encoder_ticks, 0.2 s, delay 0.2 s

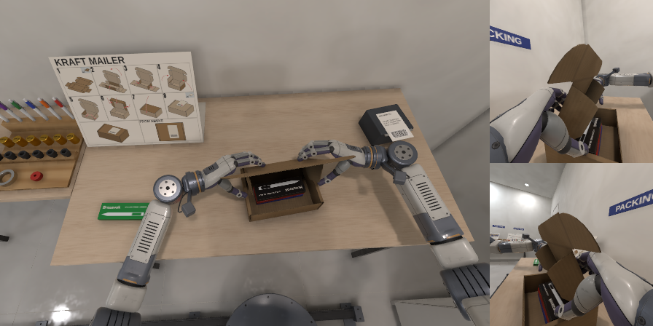R joints 27 29 -23 77 116 -70 -50, 539 -107 126, -22 77 -60, 52 61 60, 83, tips 15 -3 124, 21 97 125, 4 93 126, -13 93 122, -28 93 108. L joints 17 27 -21 92 106 -54 -42, 521 64 119, -7 -79 -60, -63 51 -59, 86, tips 15 4 124, 21 -99 123, 4 -95 125, -12 -91 122, -28 -91 109. Torso joints 724. Base. Camera 253 86 728, 47 -1 -88, -5 -100 -2
2360,2375,1791,2920,3370,1246,1474,83,15,-3,124,21,97,125,4,93,126,-13,93,122,-28,93,108,2243,2358,1810,3093,3252,1436,1575,86,15,4,124,21,-99,123,4,-95,125,-12,-91,122,-28,-91,109,724,0,0,2048

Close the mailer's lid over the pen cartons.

2446,2400,1711,2914,3300,1168,1407,81,15,-1,125,21,95,125,4,95,125,-12,95,121,-28,96,107,2332,2396,1740,3090,3185,1340,1548,79,15,0,125,21,-93,126,4,-94,126,-12,-95,121,-28,-96,107,723,0,0,2048
